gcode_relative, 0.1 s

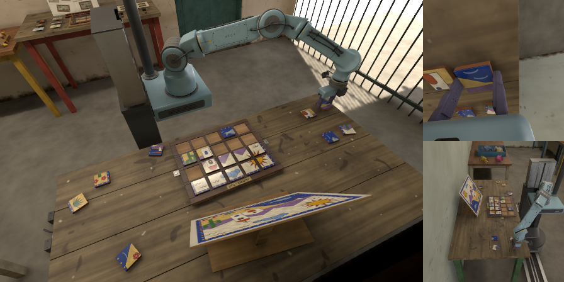R 642 -376 35, 0 -1 -100, 100 1 0, 51. Base. Camera -113 -899 656, 22 63 -75, 93 -37 -4

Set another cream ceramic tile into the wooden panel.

G91 G1 X-15.3 Y-1.3 Z8.9 A0.0 B0.0 C0.0 S46.5
